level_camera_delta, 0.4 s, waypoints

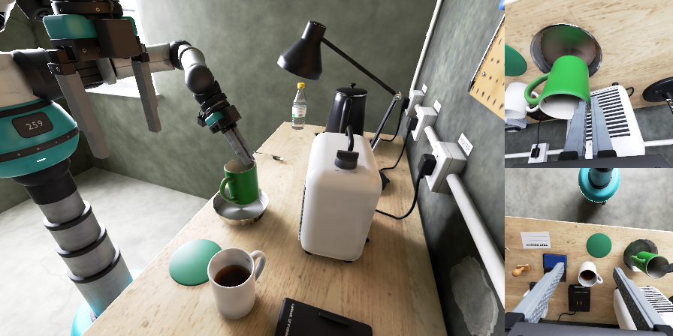R -173 122 302, 0 100 0, 42 0 91, 80. L -19 289 525, 49 80 -34, 56 0 83, 6. Camera 439, -1 51 86, 100 3 0

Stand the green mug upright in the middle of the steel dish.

R500500500 L499521501503500506494
